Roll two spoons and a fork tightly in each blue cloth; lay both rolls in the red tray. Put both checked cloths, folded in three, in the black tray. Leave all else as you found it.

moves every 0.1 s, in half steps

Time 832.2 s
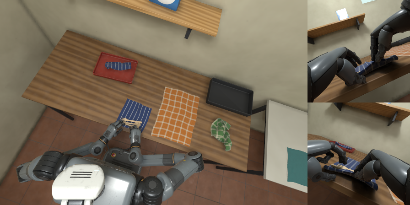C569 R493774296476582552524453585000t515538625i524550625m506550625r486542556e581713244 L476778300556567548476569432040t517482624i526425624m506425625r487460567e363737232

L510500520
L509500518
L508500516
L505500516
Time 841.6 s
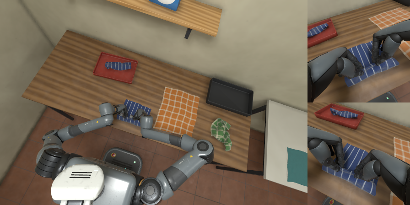C569 R499771316456588481525532591000t516538625i524550625m506550625r486542556e581681256 L481771319527588460471468410000t517461625i524447626m506450626r486457556e383744275

R504508514486500504500 L503510512486500504500
R502506511488500503500 L501506509489500505500
R503504508491500501500 L501504506490500504500
R501502506494500501500 L500502504494500501500
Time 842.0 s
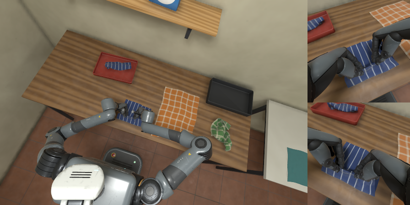C569 R500773318454584472524542587000t516538625i524550625m506551625r486542556e579678260 L481773322524584452473458413000t517461625i524447626m506450626r486457556e386743279

R499502503 L499502503
hold
hold
R502500499
hold
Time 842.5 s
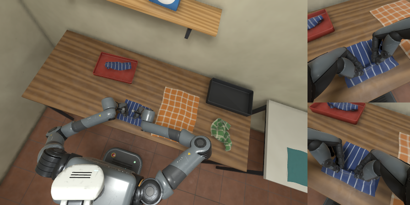C569 R500773319453583471524544587000t516538625i524550625m506551625r486542556e578678260 L481773322524583450473456414000t517461625i524447626m506450626r486457556e387743279

hold
R501502502 L501502502
R500506504498500501500 L501506506498500501500
R501510506 L503508508497500502500
R503512508496500500500 L504510510496500500500
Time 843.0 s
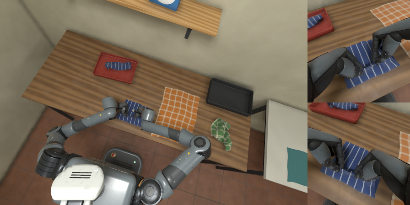C569 R500774320453583470524545586000t516538625i524550625m506551625r486542556e578679261 L482774323523583449473455415000t517461625i524447626m506450626r486457556e388743280

R502512511 L504512510496500500500
R502512511498500501500e490498511 L502514511
R501514506498500501500 L503514508
R501514506 L501512506
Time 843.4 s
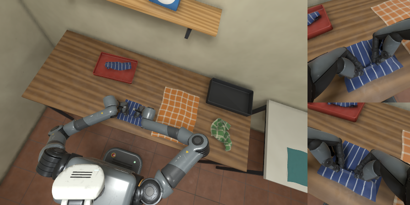C569 R500777321452582468524547585000t516538625i524550625m506551625r486542556e576679263 L482777325523582447473453416000t517461625i524447626m506450626r486457556e389744281

R500510504 L501510506
R502510503 L500510504
R502508503 L502508503
R501506502 L501506502
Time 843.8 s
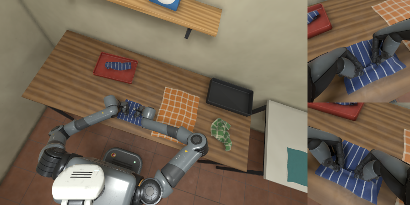C569 R501779322452582468523547585000t516538625i524550625m506551625r486542556e575681264 L483779326523582447473453416000t517461625i524447626m506450626r486457556e390744281

hold
hold
hold
hold
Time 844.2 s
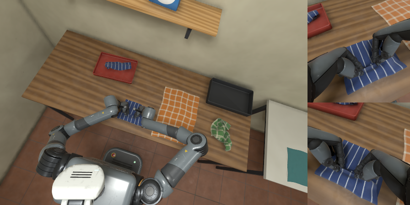C569 R501780322452582468523547585000t516538625i524550625m506551625r486542556e575681264 L483780326523582447473453416000t517461625i524447626m506450626r486457556e390744281

R501502502508500497500 L501500502508500497500m500506496
R501502502516500495500t502506498i500500499m500501499r500499503 L501500502516500495500t500494498i500501499m500500498r500501503
R501500502520500495500t501496499i501510501m500510500r500498506 L501500502520500495500t500504499i501492500m500490499r500503506
R502498503521500496500t501489499i501516500m500515500r500497507 L501498502520500495500t500511499i501489500m500485499r500501506
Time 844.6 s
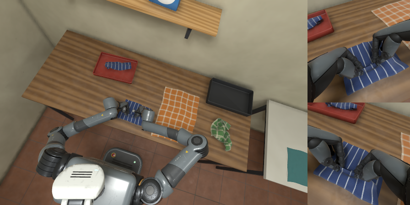C569 R501780323455586476525538589000t516539624i524552625m506553624r487541559e577684262 L483780327525586455472462412000t517461624i524445625m506448625r487459559e387745279

R502498503520500495500t501488499i502516499m500514500r500498507 L502496503519500493500t500513499i501485500m500485499r500501506
R502498503520500495500i501510499m500508500r500500505 L500498504519500493500i501492499m500491499r500500506
R500496504520500495500 L500498504520498495500t500504500m500497500
R499496503518502496500t500499500 L501496502520498495500r500500502
